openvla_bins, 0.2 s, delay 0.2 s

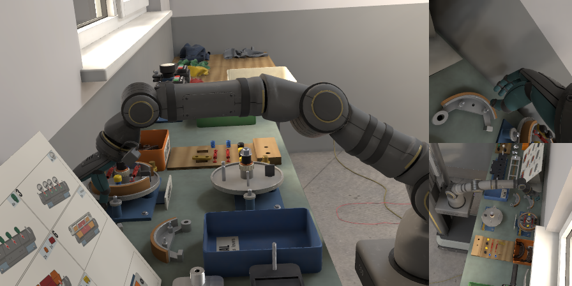R -221 122 853, 5 94 34, -100 5 1, 16, tips 12 25 104, 20 54 105, 5 54 105. Base. Camera 463, -5 -94 -34

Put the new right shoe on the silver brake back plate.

128 143 133 127 122 126 51 128 128 128 128 128 128 128 128 128 128 128 128
